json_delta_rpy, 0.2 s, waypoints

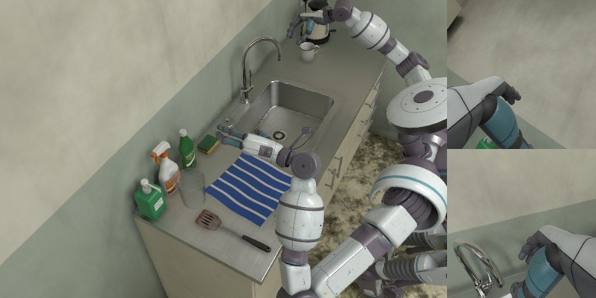R 808 -497 303, 36 56 -75, 87 -48 6, 52, tips 21 22 153, 30 94 155, 6 95 154. L 630 337 466, 84 -46 -30, -55 -72 -43, 119, tips 21 13 152, 30 -130 154, 6 -130 154. Camera 119 1133 1397, 41 -55 -73, -85 -52 -8

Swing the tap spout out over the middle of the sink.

{"right": {"position": {"x": 13.4, "y": 9.3, "z": -10.5}, "rotation": {"roll": -5.3, "pitch": 5.9, "yaw": -1.3}, "thumb": {"thumb_x": 0.1, "thumb_y": -0.3, "thumb_z": 0.0}, "index": {"index_x": 0.0, "index_y": 0.6, "index_z": -0.7}, "middle": {"middle_x": 0.0, "middle_y": 0.1, "middle_z": 0.0}}, "left": {"position": {"x": 0.1, "y": 0.2, "z": -0.1}, "rotation": {"roll": 0.0, "pitch": 0.0, "yaw": -0.1}}}
